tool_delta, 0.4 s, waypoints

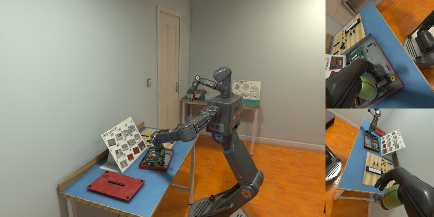R 286 561 2150, 0 100 0, -68 0 -73, 14, tips 15 32 124, 24 62 126, 7 62 125, -10 40 66, -21 39 60. L -12 810 1422, -4 98 -19, -22 -19 -96, 13, tips 15 -32 124, 23 -61 125, 6 -61 125, -10 -43 56, -22 -42 51. Base. Camera 877, 0 29 96, 100 0 0

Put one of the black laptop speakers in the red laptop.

R500500500501500500501t500501500i500499500m500500501r500500499l500500499 L498493527501499499487t501487496i500507498m499507497r500500500l500500500 B500500500
